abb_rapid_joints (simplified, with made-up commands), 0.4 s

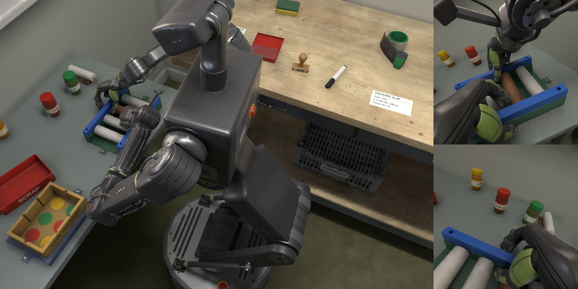R joints 53 51 -77 114 -154 56 -92, 492 -134 55, 9 35 -93, 99 -11 5, 35, tips 15 22 124, 24 72 125, 6 72 125, -10 40 66, -22 39 59. L joints 42 12 -81 118 6 -85 90, 348 -115 58, 1 -36 -93, -99 12 -5, 35, tips 15 -22 124, 24 -72 125, 6 -72 125, -9 -40 66, -21 -39 59. Torso joints 412. Base. Camera -201 628 1147, 19 -55 -81, -95 -32 0
T_ROB_R: MoveAbsJ [52.9,50.5,-76.7,113.9,-153.8,55.6,-91.8], v10, fine, tool0;
T_ROB_R: g_MoveTo 35.0;
T_ROB_R: Set_thumb [15.2,22.1,124.4];
T_ROB_R: Set_index [23.8,72.3,125.4];
T_ROB_R: Set_middle [6.0,71.8,125.4];
T_ROB_R: Set_ring [-10.2,39.8,66.1];
T_ROB_R: Set_little [-21.5,39.0,59.2];
T_ROB_L: MoveAbsJ [41.5,12.4,-80.9,117.8,6.1,-84.5,90.0], v10, fine, tool0;
T_ROB_L: g_MoveTo 34.8;
T_ROB_L: Set_thumb [15.2,-22.1,124.4];
T_ROB_L: Set_index [23.9,-72.0,125.4];
T_ROB_L: Set_middle [6.0,-71.7,125.4];
T_ROB_L: Set_ring [-9.5,-40.3,66.1];
T_ROB_L: Set_little [-21.1,-39.3,59.4];
Set_torso [411.9];
Set_base [0.0,0.0,0.0];

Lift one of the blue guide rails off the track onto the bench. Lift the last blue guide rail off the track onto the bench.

T_ROB_R: MoveAbsJ [52.9,50.4,-76.6,114.0,-154.4,55.9,-91.7], v10, fine, tool0;
T_ROB_R: g_MoveTo 25.2;
T_ROB_R: Set_thumb [15.2,27.0,124.4];
T_ROB_R: Set_index [23.8,67.3,125.4];
T_ROB_R: Set_middle [6.0,66.8,125.4];
T_ROB_R: Set_ring [-10.4,39.9,66.1];
T_ROB_R: Set_little [-21.0,38.9,59.9];
T_ROB_L: g_MoveTo 25.0;
T_ROB_L: Set_thumb [15.2,-27.1,124.4];
T_ROB_L: Set_index [23.9,-67.0,125.4];
T_ROB_L: Set_middle [6.0,-66.7,125.4];
T_ROB_L: Set_ring [-9.5,-40.2,66.1];
T_ROB_L: Set_little [-20.9,-39.3,59.3];
